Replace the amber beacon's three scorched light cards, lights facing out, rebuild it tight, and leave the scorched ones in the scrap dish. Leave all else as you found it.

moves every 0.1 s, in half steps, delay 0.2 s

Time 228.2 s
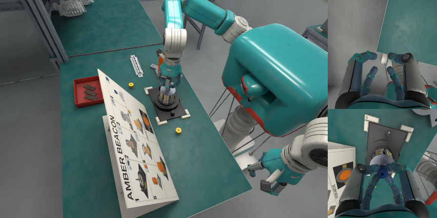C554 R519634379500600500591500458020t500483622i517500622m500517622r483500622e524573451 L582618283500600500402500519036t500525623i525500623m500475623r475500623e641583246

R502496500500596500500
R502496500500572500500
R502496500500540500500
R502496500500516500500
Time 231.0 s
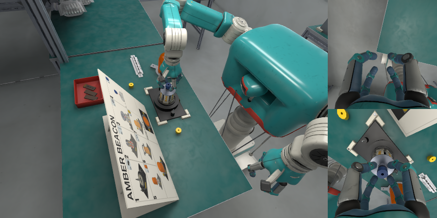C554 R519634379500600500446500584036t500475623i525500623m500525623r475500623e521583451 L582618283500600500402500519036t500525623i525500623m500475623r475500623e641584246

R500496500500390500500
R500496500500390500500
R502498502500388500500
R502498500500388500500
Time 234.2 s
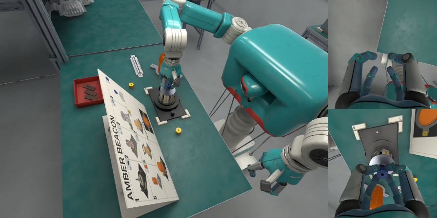C554 R519634379500600500433500574020t500484623i516500623m500517622r483500623e521584451 L582618283500600500402500519036t500525623i525500623m500475623r475500623e641583246

R502496502498614502500
R502496500500614500500
R502496500500614500500e506480500
R502496500500616500500
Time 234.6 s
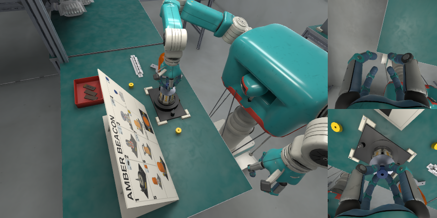C554 R519634379500600500510500599020t500484623i516500623m500517622r483500623e522581451 L582618283500600500402500519036t500525623i525500623m500475623r475500623e641583246

R502496500500616502500
R502496500500614502500
R502496500500614502500
R502496500498614500500
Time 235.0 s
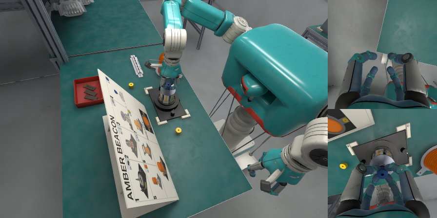C554 R519634379500600500582500558020t500484623i516500623m500517622r483500623e523577451 L582618283500600500402500519036t500525623i525500623m500475623r475500623e641583246

R502496500498616500500e508478500
R502496500500614500500
R502496500500614500500
R502496500500614502500
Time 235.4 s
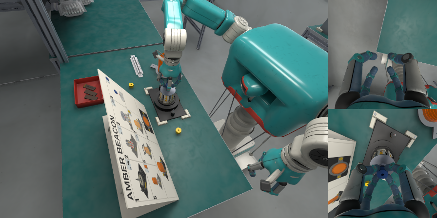C554 R519634379500600500597500477020t500484623i516500623m500517622r483500622e524573451 L582618283500600500402500519036t500525623i525500623m500475623r475500623e641583246

R502496500500612502500
R502496500500596500500
R502496500500572500500
R502496500500540500500
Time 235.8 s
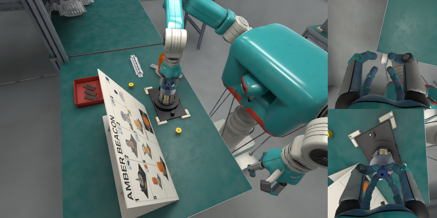C554 R519634379500600500552500415020t500484623i516500623m500517622r483500622e526571451 L582618283500600500402500519036t500525623i525500623m500475623r475500623e641583246

hold
hold
R502496500500494500500t500505498i492499497m500494498r507499497
R502496500500488500500t500502499i497500499m500498499r502500499
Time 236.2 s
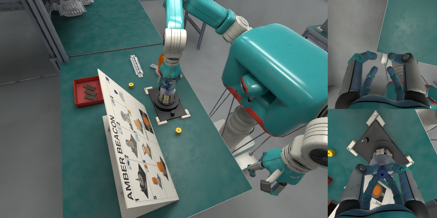C554 R519634379500600500536500407020t500484623i516500623m500516622r483500622e526570450 L582618283500600500402500519036t500525623i525500623m500475623r475500623e641583246

R502496500500476500500t500499500i501500500m500501500r499500500
R502496500500462500500t500498500i502500500m500502500r498500500
R502496500500440500500t500497500i503500500m500503500r497500500
R502498500500418500500t500496500i504500500m500505500r496500500
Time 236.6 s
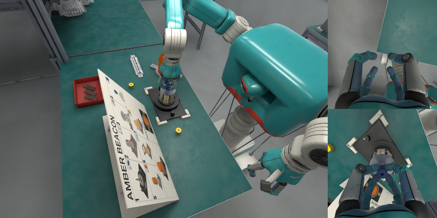C554 R519634379500600500552500415022t500482623i518500623m500518622r482500623e525571450 L582618283500600500402500519036t500525623i525500623m500475623r475500623e641583246

R500498502500400500500t500495500i506500500m500505500r495500500e496510502
R502498502500388500500t500496500m500505501r496500500
R502496502500384500500i504500500r497500500
R502498502500384500500
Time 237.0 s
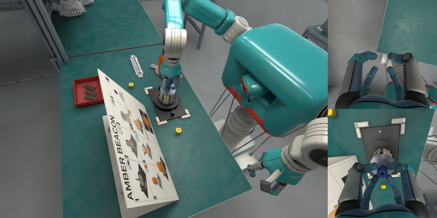C554 R519634379500600500595500469032t500477623i523500623m500522622r477500623e524573451 L582618283500600500402500519036t500525623i525500623m500475623r475500623e641583246

R500498502500384500500t500499500
R502498500500382500500
R502496500500382500500e496512498
R502496500500384500500
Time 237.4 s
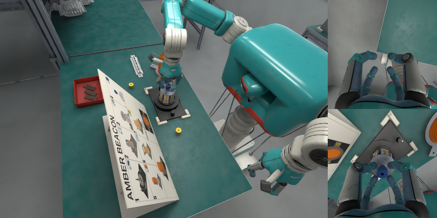C554 R519634379500600500586500552035t500475623i525500623m500524623r476500623e523578451 L582618283500600500402500519036t500525623i525500623m500475623r475500623e641583246

R500496502500384500500
R500498502502382500500
R502498500500384500500e496514498
R502498500500384500500
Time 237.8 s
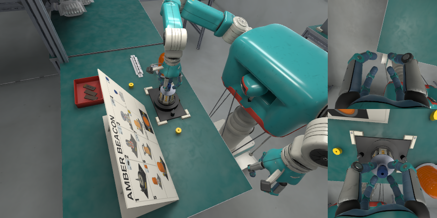C554 R519634379500600500516500599036t500475623i525500623m500524623r476500623e522581451 L582618283500600500402500519036t500525623i525500623m500475623r475500623e641583246

R502496502500384500500
R502498502500384500500e498508498
R502496500500382500500
R500496500502382500500
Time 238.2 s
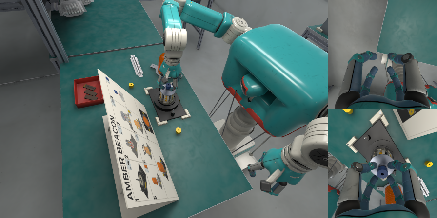C554 R519634379500600500436500577036t500475623i525500623m500524623r476500623e521583451 L582618283500600500402500519036t500525623i525500623m500475623r475500623e641583246

R500498500502382500500
R502498502500384500500
R502496500500384500500
R502498502500384500500e498508498
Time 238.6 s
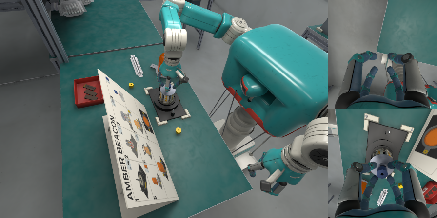C554 R519634379500600500400500500036t500475623i525500623m500524623r476500623e520586451 L582618283500600500402500519036t500525623i525500623m500475623r475500623e641583246

R502498500502384498500
R502498500502388500500
R500498500500404500500
R500496502500426500500
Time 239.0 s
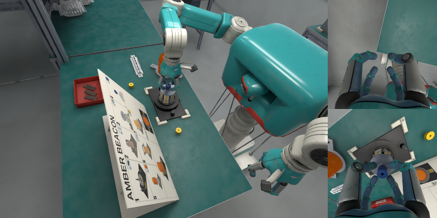C554 R519634379500600500434500425036t500475623i525500623m500524623r476500623e520589450 L582618283500600500402500519036t500525623i525500623m500475623r475500623e641583246

R502496502500460500500
R502496500500486500500
R502498500
hold
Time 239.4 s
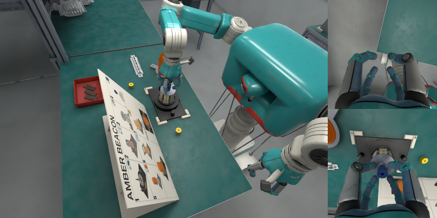C554 R519634379500600500463500407036t500475623i525500623m500524623r476500623e520590451 L582618283500600500402500519036t500525623i525500623m500475623r475500623e641583246

Rt500504500i496500500m500496500r503500500
R502496500500506500500t500505500i495500500m500495500r504500500
R502496500500512500500i495500500m500495500
R502498502500520500500t500505500i495500500m500495500r504500500
R502498502500528500500t500505500i495500500m500495500r504500500
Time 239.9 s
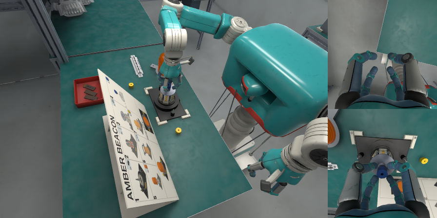C554 R519634379500600500460500408029t500479623i521500623m500521623r478500623e520590450 L582618283500600500402500519036t500525623i525500623m500475623r475500623e641583246

R500496502500544500500r504500500
R500496500500560502500t500501499i497500498m500497498r502500499
R500498500500582502500t500504497i492500496m500491496r506500497e502486502 Le500502500
R502498500498602500500t500508495i488500493m500487493r511500494
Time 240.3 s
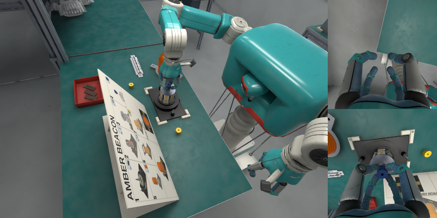C554 R519634379501600500438501422022t500482624i518500624m500518624r481500623e520589450 L582618283500600500402500519036t500525623i525500623m500475623r475500623e641583246

R502496502498610500500t500509496
R502496502500610500500t500505498i493500497m500492496r507500497
R502494502500612500500
R502494502500612502500t500506498i492500497m500490496r508500497e504482502
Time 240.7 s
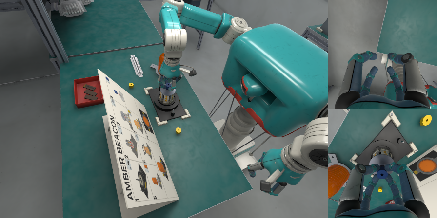C554 R519634379500600500401500484020t500483622i516500622m500517623r483500622e520587451 L582618283500600500402500519036t500525623i525500623m500475623r475500623e641583246

R502496502500612502500t500506497i491500496
R502496500500612500500t500507497i490500496m500490495
R502496500498612500500
R502496500498610502500m500489495r509500496
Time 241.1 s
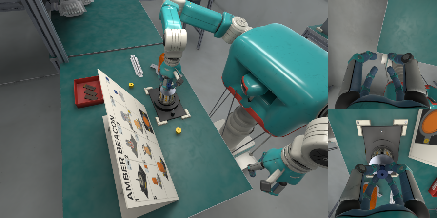C554 R519634379500600500422500562021t500483622i517500623m500517623r483500622e521584451 L582618283500600500402500519036t500525623i525500623m500475623r475500623e641583246

R502496502500612502500i490500495m500488494r510500495e506480502
R502496502500612500500
R502496500500612500500
R502496500500612500500
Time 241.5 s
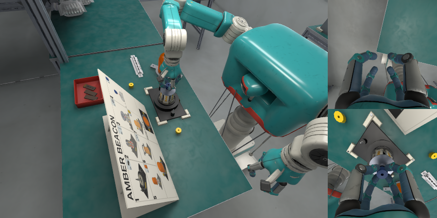C554 R519634379500600500492500600020t500483622i516500623m500517623r483500622e522581451 L582618283501600500402501519036t500525623i525500623m500475623r475500623e641583246

R502496500500612502500
R502496500498612502500t500507496i490500495
R502496500498612502500
R502496500500608500500e506482498
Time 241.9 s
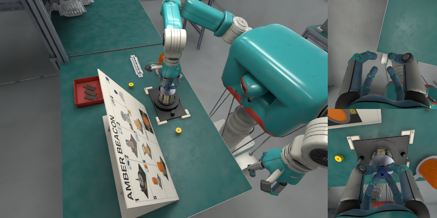C554 R519634379500600500568500574019t500484622i516500622m500516622r483500622e523578451 L582618283500600500402500519036t500525623i525500623m500475623r475500623e641583246

R502496500500582500500t500507497
R502498500500488500500
hold
hold
